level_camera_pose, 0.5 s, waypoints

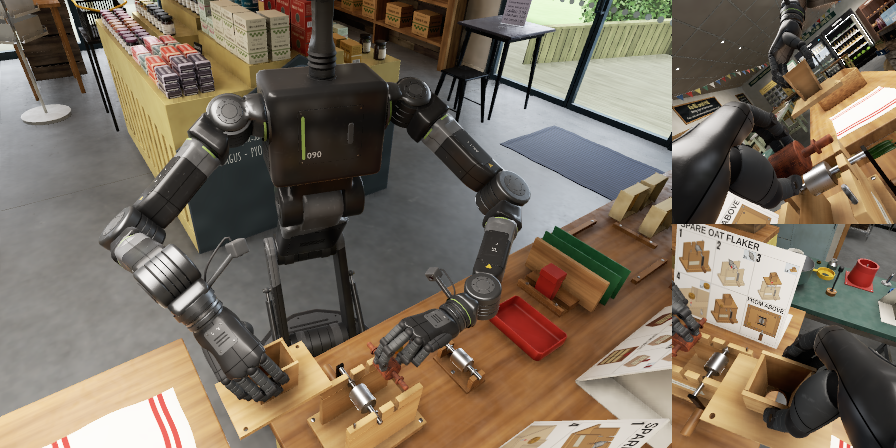R -89 612 411, 38 89 25, 55 0 -84, 49, tips 14 14 124, 21 79 125, 4 79 125, -13 79 121, -27 75 109. L 117 691 473, -57 74 -36, 62 67 40, 32, tips 15 -23 124, 23 -70 125, 6 -70 125, -10 -41 57, -21 -40 52. Base. Camera 884, 2 61 79, 100 -3 0
R478653353538589525555500416049t500500500i500500500m500500500r500500500l500500500 L529673368443574464562567540032t500500500i500500500m500500500r500500500l500500500 B500500500

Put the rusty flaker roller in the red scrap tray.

R478653353538589525555500416034t501522496i500487498m500493499r500497500 L534672371445575464562566542017t502472491i499513496m499514495r499499499l500499499
